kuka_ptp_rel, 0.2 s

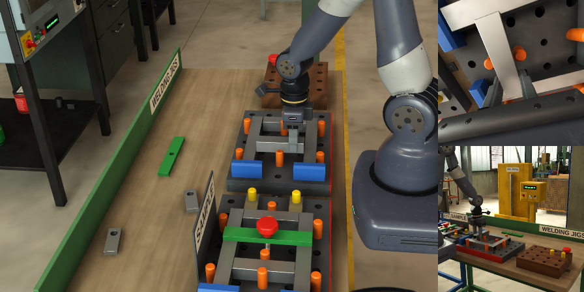R joints 24 24 122 0 34 -24, 319 -117 86, 0 0 -100, -1 -100 0, 30. Torso joints 526. Base. Camera 262 1059 842, 17 -82 -54, -98 -17 -6

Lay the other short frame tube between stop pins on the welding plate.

PTP_REL {A1 0.02, A2 3.17, A3 0.32, A4 -0.02, A5 -3.49, A6 0.01}
GRIP(19.7)
